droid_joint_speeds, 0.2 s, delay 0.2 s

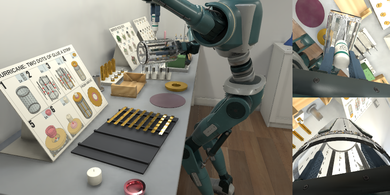R joints 75 18 -113 129 -36 -57 -49, 329 141 186, 50 87 -1, -77 45 46, 82. L joints 129 46 -95 112 -55 102 -52, 352 176 348, -1 0 -100, 87 -49 -1, 29. Torso joints 368. Base. Camera -286 1220 459, 51 -77 -40, -83 -55 0

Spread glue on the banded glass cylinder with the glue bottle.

[0.00, -0.01, 0.00, 0.00, 0.00, -0.01, -0.01, 0.00, -0.05, 0.04, -0.02, 0.08, -0.06, -0.06, 0.02, 0.76, 0.000, 0.000, 0.000, 0.00]
